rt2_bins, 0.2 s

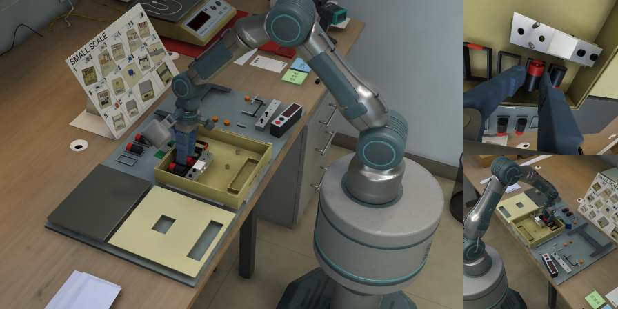R 581 126 50, 2 21 -98, -3 98 21, 28. Base. Camera -149 1273 1259, 33 -67 -66, -89 -45 1

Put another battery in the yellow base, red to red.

0 129 129 149 128 128 128 172 128 128 128
